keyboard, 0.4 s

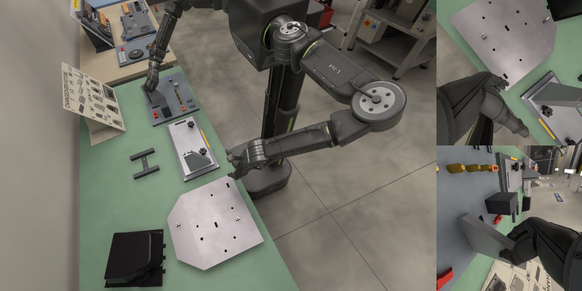R -464 714 909, -66 71 -26, 38 1 -92, 13, tips 14 25 105, 18 51 105, 2 51 105, -10 51 103, -24 50 92. L -31 680 386, -53 49 69, -4 -83 55, 81, tips 13 11 103, 17 -89 104, 3 -90 105, -11 -90 102, -24 -88 86. Base. Camera 1701, -9 82 57, 99 11 0

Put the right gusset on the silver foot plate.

R> d2 r53 s1 x13
